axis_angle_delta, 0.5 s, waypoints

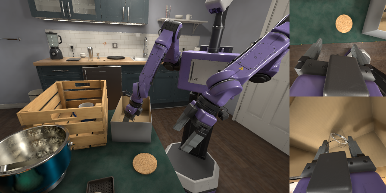R 494 -307 807, 4 -35 -94, 99 12 0, 63. L 603 12 923, 26 -39 -88, -84 -55 0, 94. Camera 986 85 1225, -79 -47 -39, -52 85 3

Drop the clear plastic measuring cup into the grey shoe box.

right position: 0.0 0.0 0.4; gripper: 9.4
left position: 0.0 0.0 0.0
